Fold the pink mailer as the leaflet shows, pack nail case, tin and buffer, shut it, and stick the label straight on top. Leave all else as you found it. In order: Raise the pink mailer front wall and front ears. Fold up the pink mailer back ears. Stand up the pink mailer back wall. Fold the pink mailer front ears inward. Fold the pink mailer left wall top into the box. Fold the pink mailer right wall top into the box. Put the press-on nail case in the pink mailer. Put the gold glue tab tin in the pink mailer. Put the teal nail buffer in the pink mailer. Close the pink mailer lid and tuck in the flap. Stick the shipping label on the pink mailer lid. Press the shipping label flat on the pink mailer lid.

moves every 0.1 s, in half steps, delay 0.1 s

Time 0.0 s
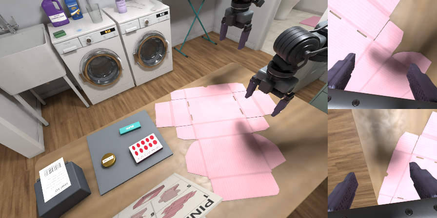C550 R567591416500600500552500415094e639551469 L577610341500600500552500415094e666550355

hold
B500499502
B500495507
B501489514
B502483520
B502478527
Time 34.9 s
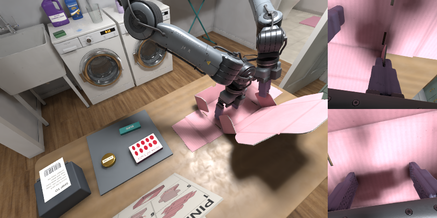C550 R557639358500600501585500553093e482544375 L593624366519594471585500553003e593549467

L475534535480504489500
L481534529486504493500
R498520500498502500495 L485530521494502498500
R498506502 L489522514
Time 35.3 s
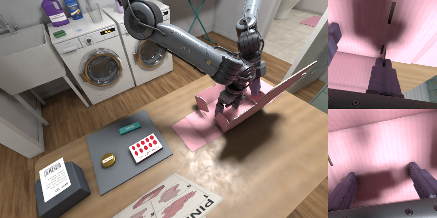C550 R557639358500600500585500553093e482544375 L590629372527585456585500553003e603545473

R496486504498502498500
R494450504488502494500
R490418504476502487500 L496512504
R480410501473500483495e408506487
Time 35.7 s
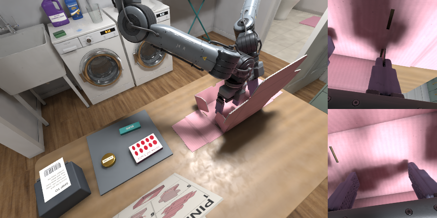C550 R557631358504600494585500552088e477546376 L589630373527586456585500553003e602545474

R470414495471500481500e405492464
R455434482469500481495e400470436
R439460478469500483500
R437484474471500483495e426432401
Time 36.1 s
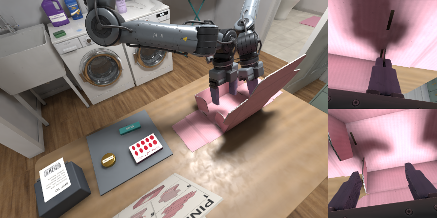C550 R549615357518594471586500552078e456544368 L589630373527586456585500553003e602545474

R441500474475500483500e453430410
R453504478480500487495e476446437
R474502489e493474472
R494502500498500498495e500494494
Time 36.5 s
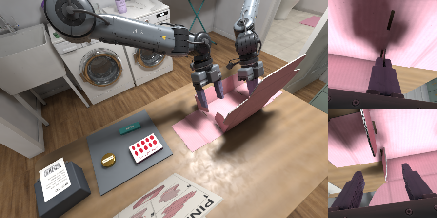C550 R537614351527585455585500552068e445531350 L589630373527586456585500553003e602545474

hold
L498510502
hold
R502516500 L498512504504502500490
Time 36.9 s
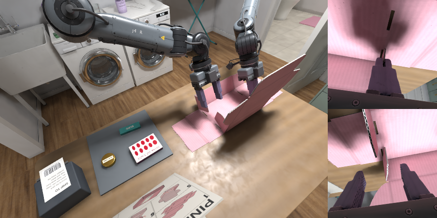C550 R537614352527585455586500552063e444530349 L589630373527586456585500553003e602545474

R502544498500498500500 L496518506
R502570498 L496520506
R498586500e533522517
R502576496e533520517
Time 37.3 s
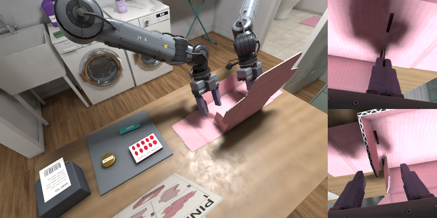C550 R538626351528585455585500552063e448532351 L589631373528585455585500553002e602545474

R507548484e524514513
R511526474e516508507
R513518470e516504503
R511518472
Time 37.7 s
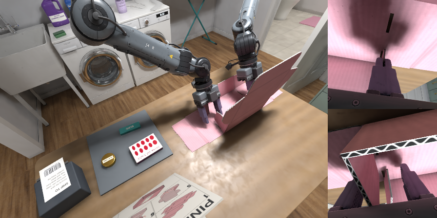C550 R541635347528585456585499552063e454535353 L589631373528585456585500553002e602545474

R511514476
R505508486
R500504494
hold
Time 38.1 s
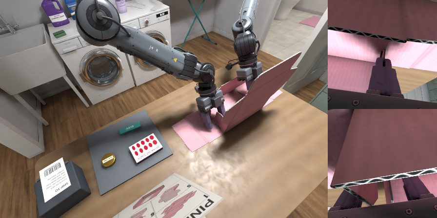C550 R543637342527586456585500552063e456536354 L589631373528585455585500552002e602545474

hold
hold
R498502498 L498516504
R498502494500500500460 L496518504
R498502496500500500460
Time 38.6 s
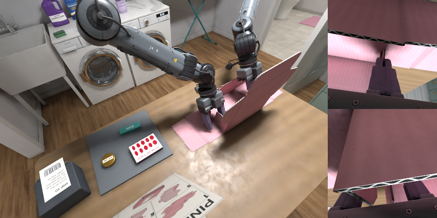C550 R543637342527585456585500552063e457536354 L589631373528585455585500552002e602545474

R498500498498500500460 L496518504506502504500
R498500500498498500460
R500500500500498500460
R498500500500500500469
